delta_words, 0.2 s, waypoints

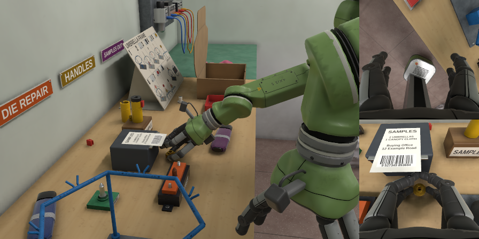R -46 494 915, -78 62 12, 15 0 99, 0, tips 19 -5 146, 18 8 146, -18 21 146, -18 -21 146. L 140 344 343, -10 100 1, -62 -7 78, 126, tips 18 74 147, 18 -74 147, -18 -74 147, -18 74 147. Base. Camera 522, -1 40 92, 100 3 0

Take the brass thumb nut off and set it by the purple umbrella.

R right 13 up 5 near 2 tipright 3t500503499i500496498m500496499r500504499 L right 0 tipaway 0 B500500500
